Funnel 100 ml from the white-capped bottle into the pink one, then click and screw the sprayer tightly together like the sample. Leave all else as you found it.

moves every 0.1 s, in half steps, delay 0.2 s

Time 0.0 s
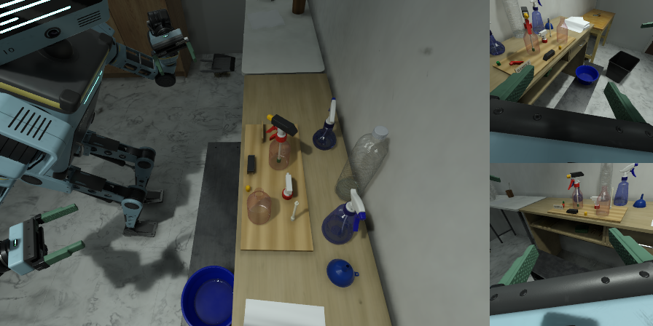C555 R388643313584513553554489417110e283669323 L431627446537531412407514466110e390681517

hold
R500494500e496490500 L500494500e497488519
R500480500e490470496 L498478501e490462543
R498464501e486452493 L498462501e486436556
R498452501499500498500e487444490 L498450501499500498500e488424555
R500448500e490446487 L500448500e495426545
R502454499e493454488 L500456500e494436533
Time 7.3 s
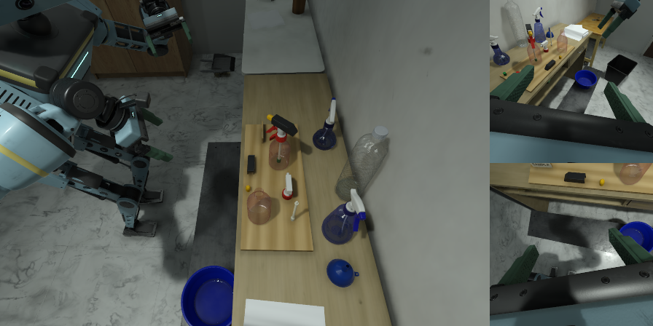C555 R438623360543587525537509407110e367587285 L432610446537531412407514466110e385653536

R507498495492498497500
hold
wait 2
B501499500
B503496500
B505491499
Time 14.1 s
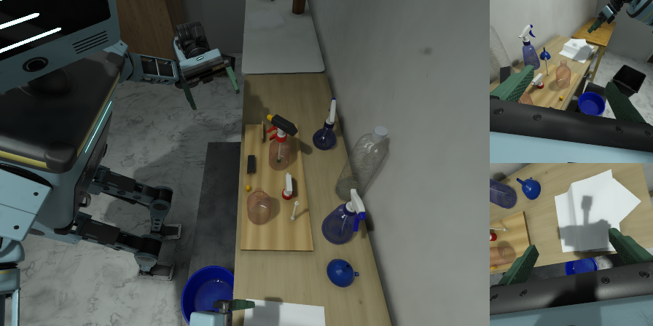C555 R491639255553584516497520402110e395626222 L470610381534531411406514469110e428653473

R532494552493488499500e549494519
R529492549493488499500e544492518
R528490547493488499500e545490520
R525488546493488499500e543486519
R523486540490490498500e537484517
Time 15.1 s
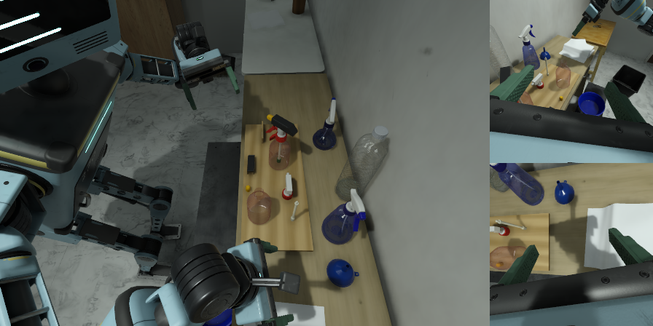C555 R506635279551585515518506402110e418621232 L470610381534531411406514469110e428653473

R509492516493496499500e514486507
R507492512
R506494508497498499500
R502496506
R501498502
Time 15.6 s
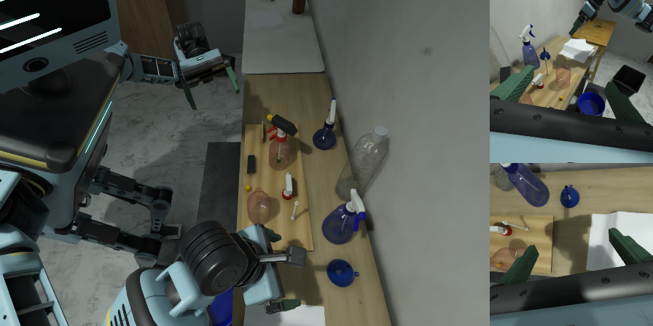C555 R508632283551585512521501402110e424618235 L470610381534531411406514469110e428653473

hold
hold
R507504501500500500460 L498500501493500505482
R514510503498498501460 L496502500486500512500
R526518506499498503460 L495504498475500523500
R541524509499498503460 L490504498464500532500
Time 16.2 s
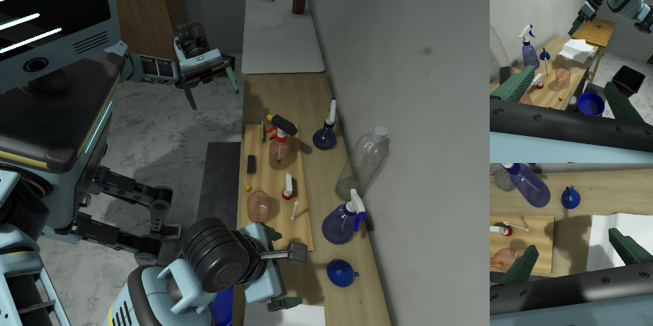C555 R509632284552585512522500402110e425618236 L470610381533530410406512469100e427653473

R557534513499496503460 L488506498452500541500
R567542516499496503473 L487506499448502547500
R576548516500496504500 L487506499448506552500
R582550516498496505500 L487506499449510549500
R585550517497494503500 L489506500452512546500
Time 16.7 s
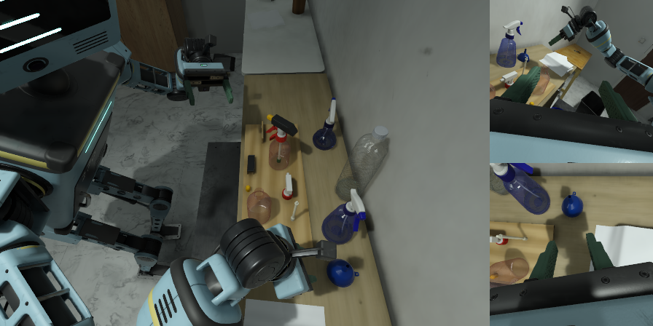C555 R522639286549586513525500403040e433620243 L467611381526507404408471473092e416666468

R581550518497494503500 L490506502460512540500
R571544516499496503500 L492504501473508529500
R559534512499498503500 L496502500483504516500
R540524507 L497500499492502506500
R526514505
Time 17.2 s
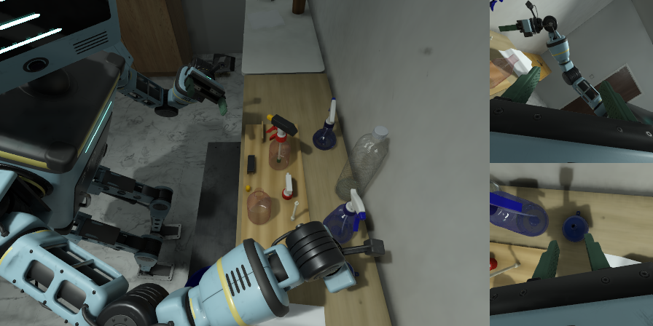C555 R543652290544589514530500404040e446620262 L465613381520479404427432500092e404678459

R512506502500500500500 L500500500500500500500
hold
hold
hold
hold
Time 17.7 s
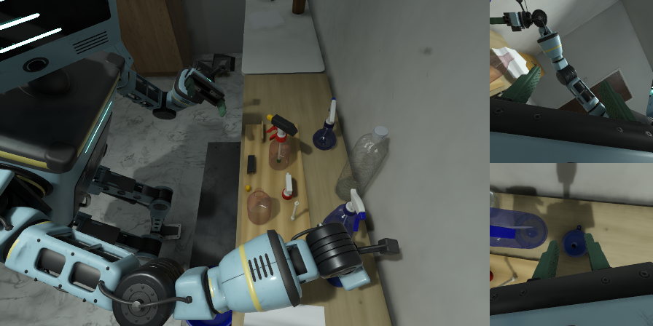C555 R549656292543589514530500405040e450618271 L464612381520476405429430503092e402679458

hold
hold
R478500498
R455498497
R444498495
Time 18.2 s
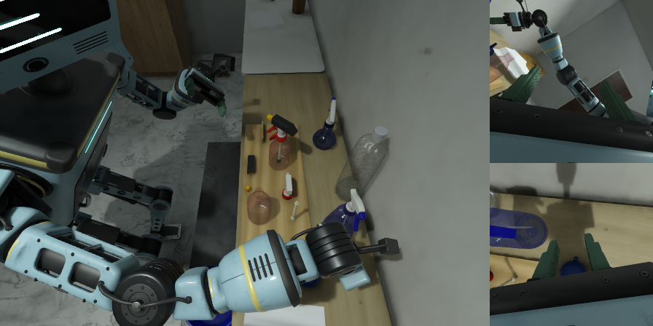C555 R549656292543589514530500405040e450618271 L464613381520476405429430503092e402679458

R448498500
R468500500500500500500
hold
L500500500
hold
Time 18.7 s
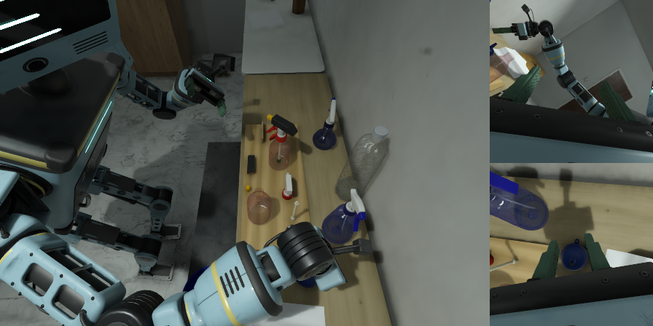C555 R537656291544589513530500405040e443623258 L464612381520476405429430503092e402679458

R498500501
R481500501
R463500500
R454500498502500499500
R454502499
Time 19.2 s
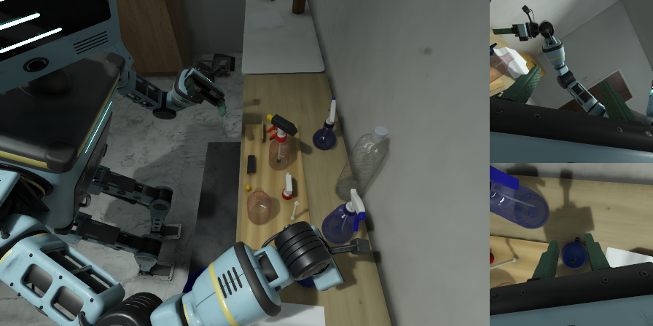C555 R536656292543589513530500405040e442624256 L464612381520476405429430503092e402679458

R472502501
hold
hold
R500500500
hold
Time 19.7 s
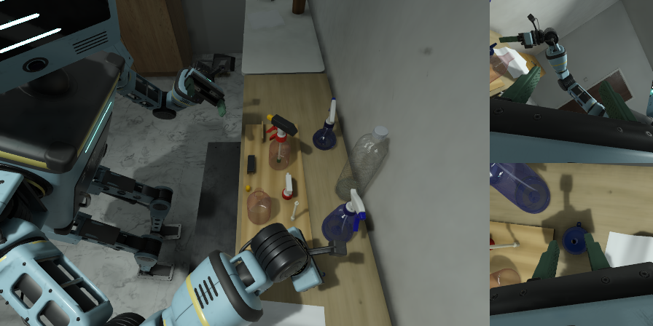C555 R527656291544589514530500405040e436626250 L464612381520476405429430503092e402679458

R500504500
R500514500
R500530500
R500546500498498501500
R500550500
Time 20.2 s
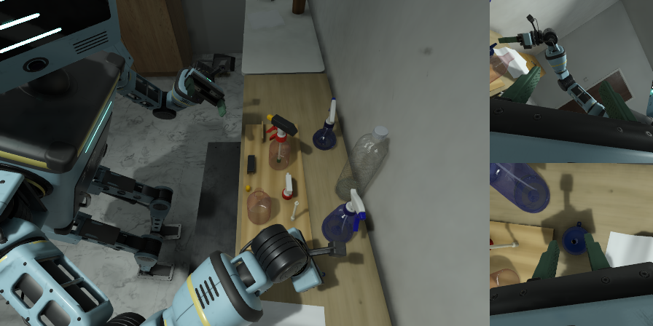C555 R527658292544589514530500405040e436626250 L464612381520476405429430503092e402679458

R500542500
R500532500
R500520500
R500510500
hold
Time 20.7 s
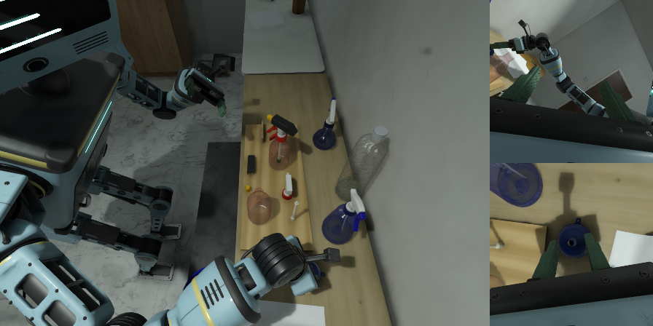C555 R527669292543589514531500405040e435631250 L464612381520476405429430503092e402679458

hold
R500500500500500500496
hold
R500500500500500500496
hold
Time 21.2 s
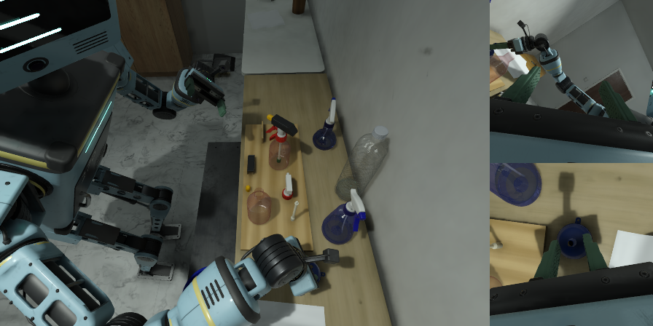C555 R527669292543589514531500405036e435631250 L464612381520476405429430503092e402679458

R500500500500500500496
hold
R500498500500500500496
hold
R500500500500500500496
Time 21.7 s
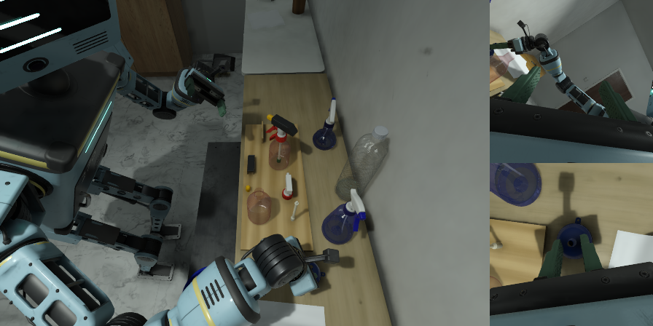C555 R527670291543589514531500405024e435631250 L464612381520476405429430503092e402679458

hold
R500500500500500500496
R500500500
R500500500500500500496
hold
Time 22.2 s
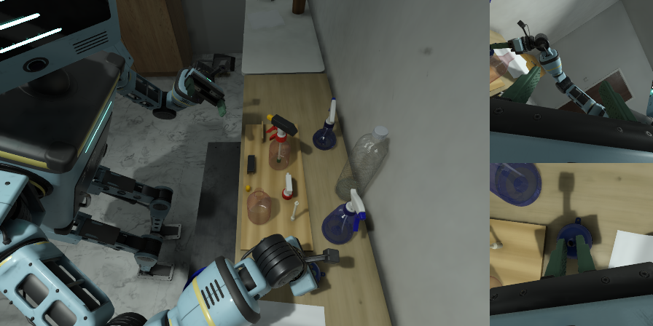C555 R527669292543589514531500405016e435631250 L464612381520476405429430503092e402679458

R500500500500500500497
hold
R500500500500500500497
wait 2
R500488500 L500500489
R500472500 L498500475
R497448503504500500500 L497500456e515506472
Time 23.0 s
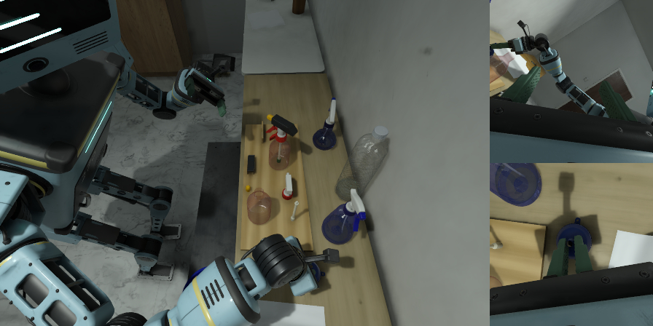C555 R527669292543589514531500405011e435631250 L464612381520476405429430503092e402679458

R489434511510500498500 L496500443500502500500e519506466
R471434529522500495500 L497500451
R451440548536500492500 L500500468
R437446563545500488500 L499500483
R431448568551502488500e444520454
